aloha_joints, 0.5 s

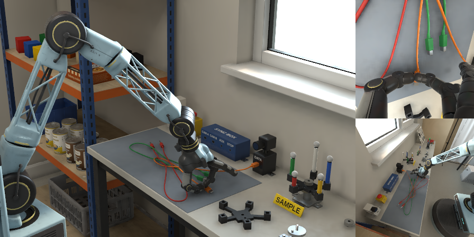R joints 16 20 -15 118 24 26 -37, 632 -284 757, 32 -7 -94, 92 -21 33, 0, tips 0 -12 157, 30 111 167, 0 8 160, -30 112 167. Torso joints 228. Camera -642 -1431 1688, 66 66 -37, 71 -71 0
[0.271, 0.343, -0.269, 2.058, 0.423, 0.460, -0.643, 0.00, 0.000, -0.012, 0.157, 0.030, 0.111, 0.167, 0.000, 0.008, 0.160, -0.030, 0.112, 0.167, 0.228]

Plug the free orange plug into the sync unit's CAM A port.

[0.233, 0.432, -0.308, 1.909, 0.315, 0.667, -0.594, 0.08, 0.000, -0.018, 0.158, 0.030, 0.125, 0.157, 0.000, 0.018, 0.160, -0.030, 0.125, 0.157, 0.228]
